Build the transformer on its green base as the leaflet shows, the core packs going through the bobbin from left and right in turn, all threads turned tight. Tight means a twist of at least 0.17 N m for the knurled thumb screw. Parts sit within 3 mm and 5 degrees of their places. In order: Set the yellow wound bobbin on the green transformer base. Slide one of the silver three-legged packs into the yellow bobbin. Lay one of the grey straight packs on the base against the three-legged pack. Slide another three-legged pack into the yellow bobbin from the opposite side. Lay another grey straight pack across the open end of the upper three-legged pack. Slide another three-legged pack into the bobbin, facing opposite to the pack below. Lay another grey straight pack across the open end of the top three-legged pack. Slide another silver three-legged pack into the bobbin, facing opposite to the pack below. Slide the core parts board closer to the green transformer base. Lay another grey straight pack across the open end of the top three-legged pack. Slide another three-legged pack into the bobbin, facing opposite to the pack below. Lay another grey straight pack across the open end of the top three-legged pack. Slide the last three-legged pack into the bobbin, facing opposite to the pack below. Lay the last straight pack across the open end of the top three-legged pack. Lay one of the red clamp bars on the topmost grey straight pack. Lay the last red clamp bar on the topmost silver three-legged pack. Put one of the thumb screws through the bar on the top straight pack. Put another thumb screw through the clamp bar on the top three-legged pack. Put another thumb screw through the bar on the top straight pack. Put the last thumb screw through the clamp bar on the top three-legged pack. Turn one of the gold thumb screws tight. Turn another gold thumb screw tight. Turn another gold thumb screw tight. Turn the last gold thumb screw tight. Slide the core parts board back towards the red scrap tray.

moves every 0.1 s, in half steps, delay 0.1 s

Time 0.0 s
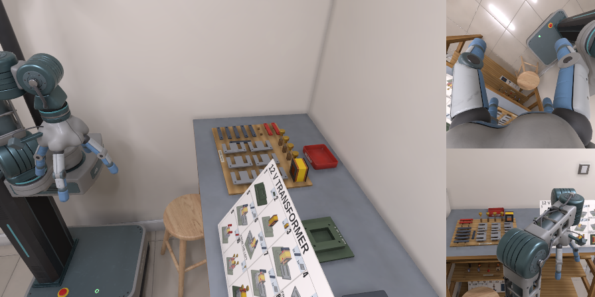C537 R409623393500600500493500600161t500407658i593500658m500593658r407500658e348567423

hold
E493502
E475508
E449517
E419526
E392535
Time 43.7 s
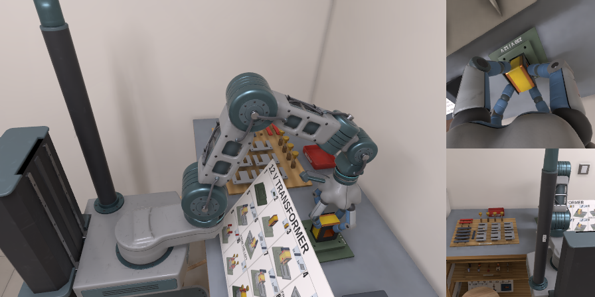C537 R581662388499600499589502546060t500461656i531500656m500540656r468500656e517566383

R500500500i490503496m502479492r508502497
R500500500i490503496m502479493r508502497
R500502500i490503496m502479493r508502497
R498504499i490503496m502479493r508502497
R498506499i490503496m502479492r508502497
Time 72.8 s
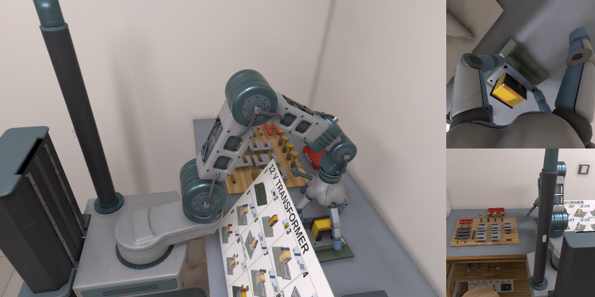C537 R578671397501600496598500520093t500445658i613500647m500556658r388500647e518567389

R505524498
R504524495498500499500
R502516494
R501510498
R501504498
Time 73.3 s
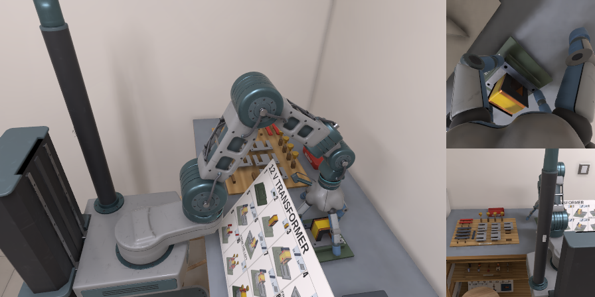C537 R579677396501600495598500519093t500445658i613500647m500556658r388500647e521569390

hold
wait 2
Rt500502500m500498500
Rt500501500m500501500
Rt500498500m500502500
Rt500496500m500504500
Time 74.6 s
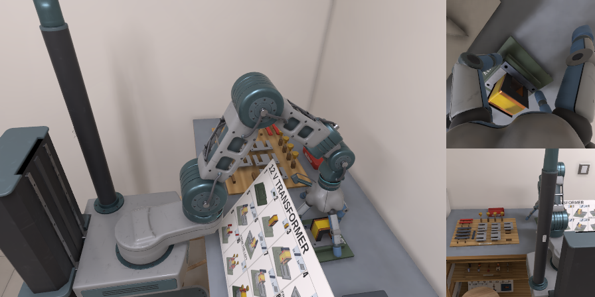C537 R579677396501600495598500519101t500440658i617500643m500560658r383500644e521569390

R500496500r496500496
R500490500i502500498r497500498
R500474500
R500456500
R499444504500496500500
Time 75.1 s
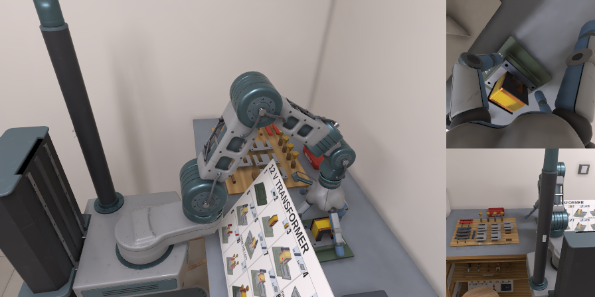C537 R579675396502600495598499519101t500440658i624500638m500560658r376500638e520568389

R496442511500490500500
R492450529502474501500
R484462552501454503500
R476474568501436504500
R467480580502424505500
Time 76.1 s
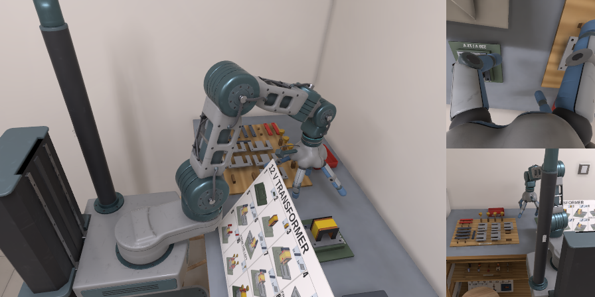C537 R567657424502600500543500590101t500440658i624500638m500560658r376500638e507564394

R450500576504416499500
R447500572504416499500
R445502572504414499500
R441504570504414499500
R440506568505416498500
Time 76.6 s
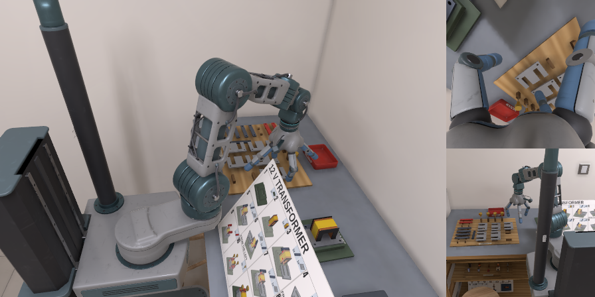C537 R553657443500600503467497594101t500440658i624500638m500560658r376500638e503564398

R437508565505416498500
R435510564506416496500
R434512561506418496500
R431516558504420495500
R435520551504424495500
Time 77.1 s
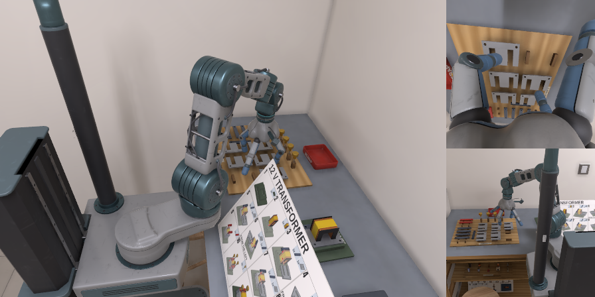C537 R536660461499600507410496543101t500440658i624500638m500560658r376500638e500564402

R440524544506434496500
R450524533506448496500
R462524523503462497500
R476522515501474498500
R487520508501486498500
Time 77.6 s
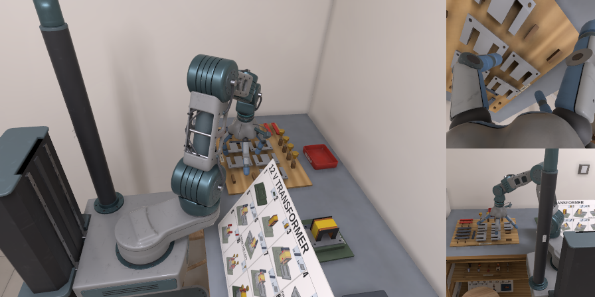C537 R522666471499599510401500489101t500440658i624500638m500560658r376500638e497565408

R495512502
R498508499502498501500
hold
hold
hold
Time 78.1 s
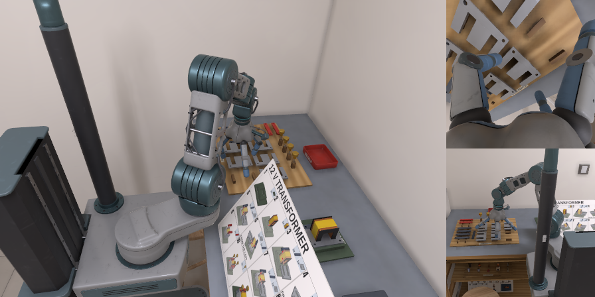C537 R520669473498599511402500482101t500440658i624500638m500560658r376500638e498565410

R500516500
R500534500
R500542500
R500538500
R500528500
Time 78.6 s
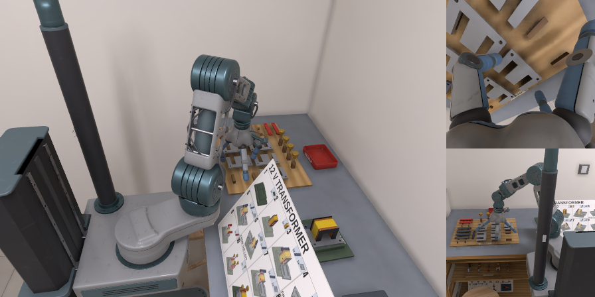C537 R520675473498599510402500482101t500440658i624500638m500560658r376500638e499566412

R500516500
R500508500
hold
hold
hold
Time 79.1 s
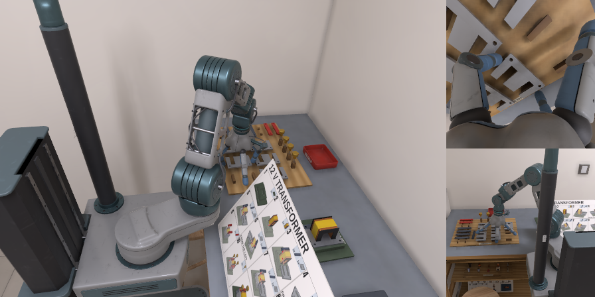C537 R520679473498599511402500482101t500440658i624500638m500560658r376500638e500567415

Rt500505500m500495500
hold
Rt500505500
Rt500498500m500495500
Rt500502500m500497500
Rt500505499i498500502m500493499r502500502
Rt500508499i494500505m500492499r506500505
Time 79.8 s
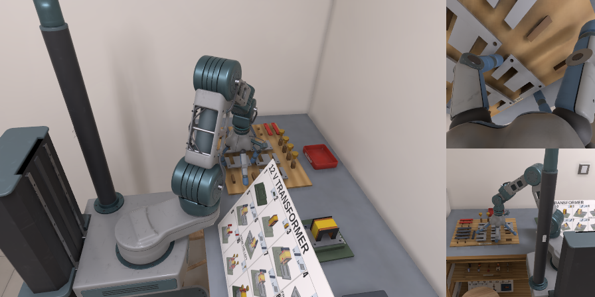C537 R520679473498599511402500482094t500443658i624500638m500555658r376500638e500567415

Rt500508499i493500506m500491499r507500506
Ri493500506r507500506
Ri493500505m500491499r507500505
Ri493500505r507500505
Ri493500505r507500505
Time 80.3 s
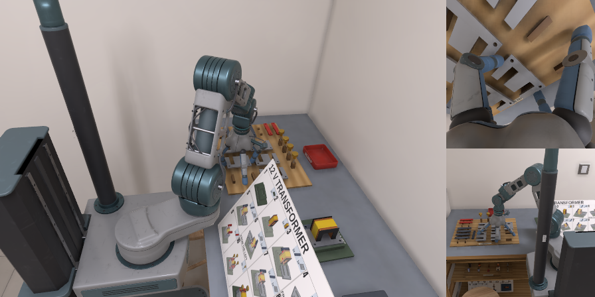C537 R520679473498599511402500482092t500444657i613500647m500555658r386500647e500567415

R500496500i493500505r507500505
R500492500i493500505r507500505
R500478500i496500503r505500503
R501462498i499500500r502500501
R506448494497510501500i503500498r499500499
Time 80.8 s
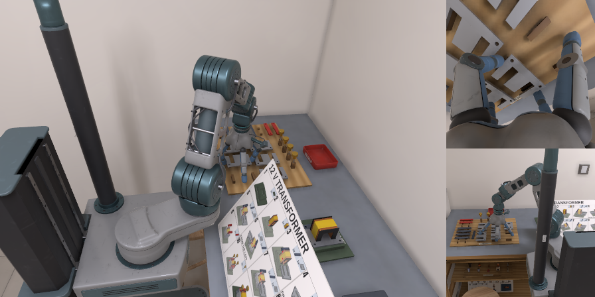C537 R520675473498599511402500482092t500445657i606500652m500555658r395500652e499566412

R515442482497526503500i504500497r501500500
R529444466497544503500r502500501e487486464
R543450450494564504500r504500502
R548460443494576506500i498500501r504500502
R554470438494582506500i496500503
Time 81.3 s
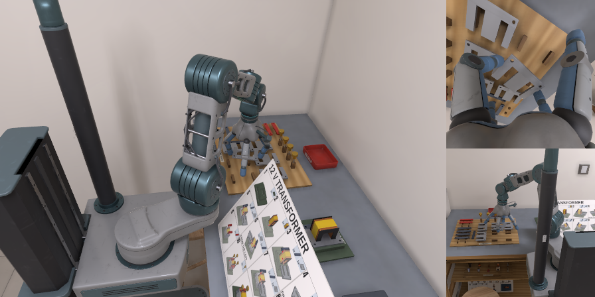C537 R527662465499600508402497520092t500445657i610500649m500555658r396500653e497564405

R554476437492582504500i495500503r503500501
R554480437492584504500
R554484437493584502500i501500499
R555486435493584502500i499500500
R554488437493584502500
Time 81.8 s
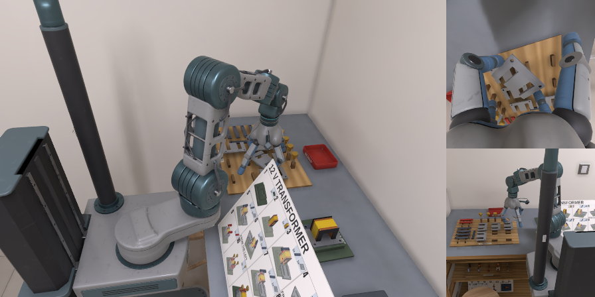C537 R541657448500600503444498583092t500445657i606500652m500555658r400500654e497562397

R554490437494586500500i497500502
R554494437494584498500i496500502
R554496437494584498500
R555498435492584497500
R555498435493584495500i498500501
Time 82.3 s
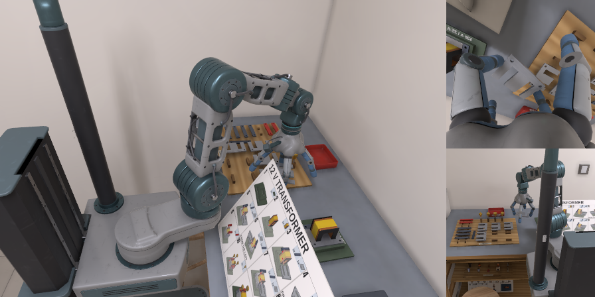C537 R556655431500600498519502598092t500445657i601500654m500555658r400500654e500563395

R554502437494584494500
R554504437494586492500
R554508438494584492500
R551512440494580492500
R545518446496570494500
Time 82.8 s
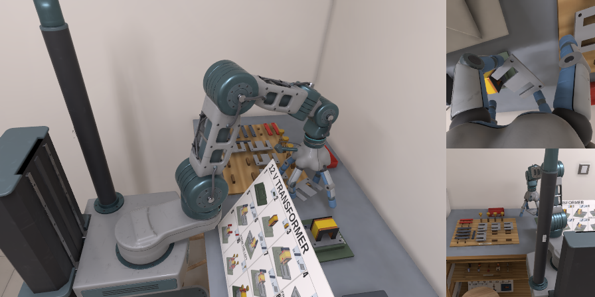C537 R570657414501600492583504556092t500445657i600500655m500555658r400500654e507564394

R538522454496558494500
R527528467498540495500
R514536484499522496500
R504536495
R500526500
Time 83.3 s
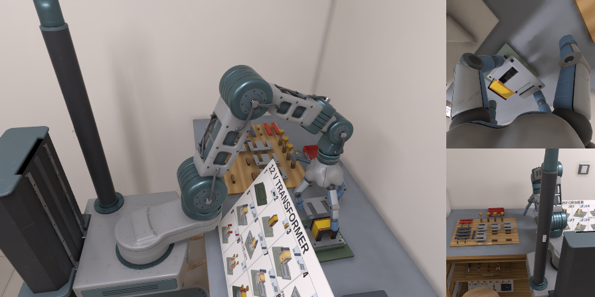C537 R578665405501599489598501519092t500445657i600500655m500555658r400500654e515567394

R500512500
R500506500500500500500
hold
hold
hold
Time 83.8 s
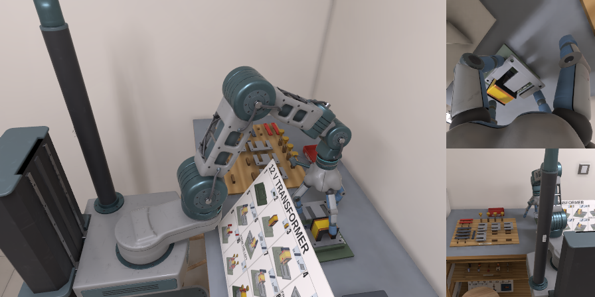C537 R578668405501599489598501519092t500445657i600500655m500555658r400500654e517568395

hold
R498502499t500506500i501500499
R499506497503500499500t500505500i502500499m500492499r498500499
R497508497i504500498m500493499r496500498
R497510497503500499500t500504500i504500498r495500498
R499510497i504500497r495500498
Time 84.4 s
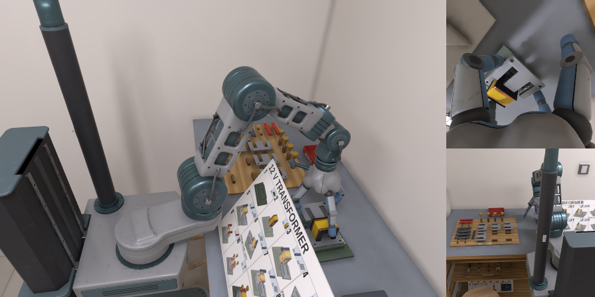C537 R577669404502600490598500520092t500444658i602500654m500555658r398500653e517567394

R499508496i504500497m500493499r496500498
R499506496i504500498m500494499r497500498
R499504496
R501502496i503500499r498500498
R501500496r498500499
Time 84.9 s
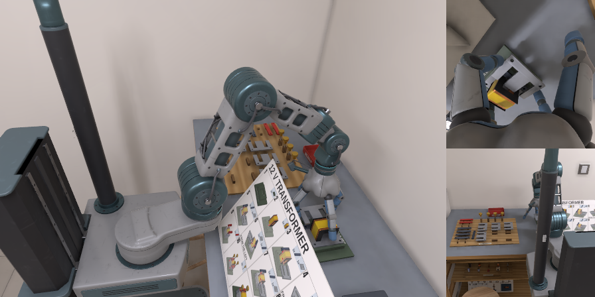C537 R577672403502600491598500519092t500444658i608500650m500556658r393500650e518568394

R501500496i501500499r498500499
R500498494i502500499
R501498490
R502500488
R501502490i503500497
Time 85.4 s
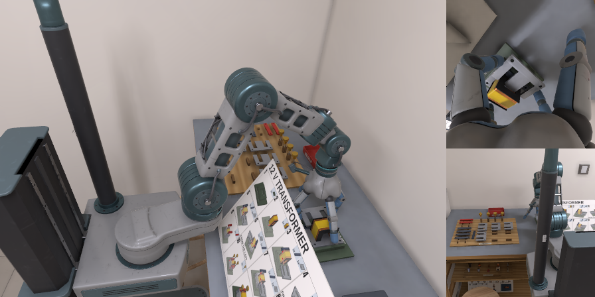C537 R578672401502600491598500519092t500444658i611500649m500556658r391500649e518568393

R501502490i505500496
R501504490
R501504490i498500501
R501504490
R501504490
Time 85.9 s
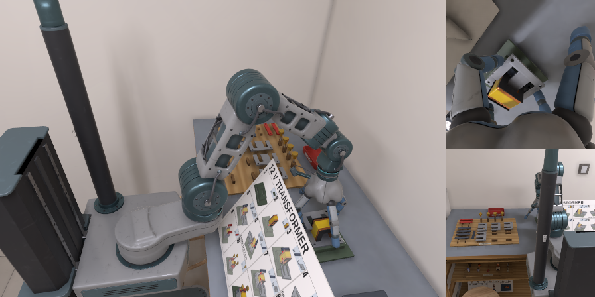C537 R578673399502600491598500520092t500444658i614500647m500556658r391500649e519568392

R501504490
R501504490
R501504490
R501504490
R501504490
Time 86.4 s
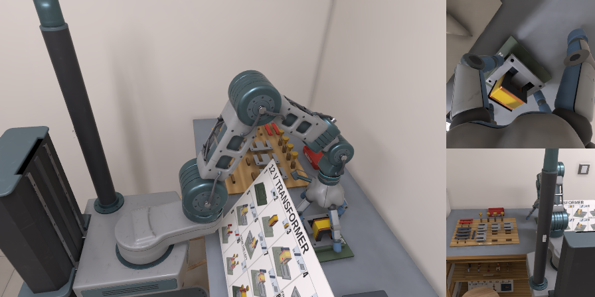C537 R579675396502600491598500519092t500444658i611500648m500556658r391500649e520568391

R501504490
R501504490
R501504490
R501502490
R502502488
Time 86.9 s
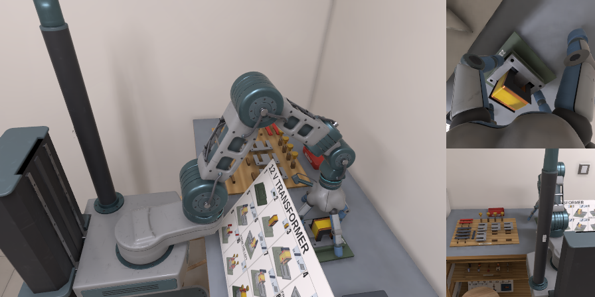C537 R579676394502600491598500520092t500444658i611500648m500556658r391500649e521569390

R501500490
R503500492
R502500494
hold
hold
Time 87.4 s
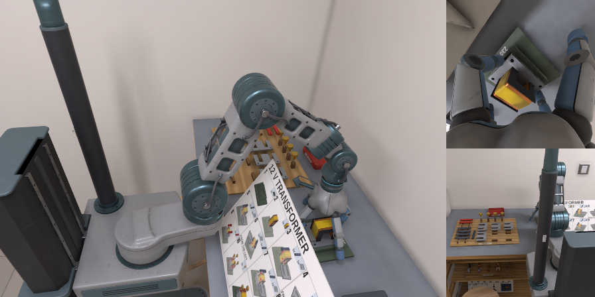C537 R580677392502600491598500520092t500444658i611500648m500556658r391500649e521569389

R500500500
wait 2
Rt500503500m500495500
Rt500501500m500498500
Rt500499500m500501500
Rt500497500m500503500
Rt500496500m500504500
Rm500503500
Ri505500497r495500496
Ri509500494r490500493
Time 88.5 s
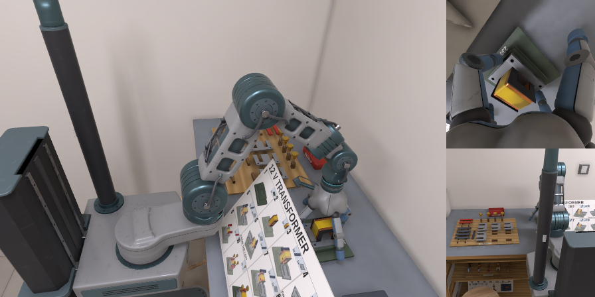C537 R580677392502600491598500519100t500441658i611500648m500559658r391500649e521569389

Ri510500492r489500491
Ri508500493r491500493
Rr494500495
R500494500i503500497r496500497
R500484500i502500498
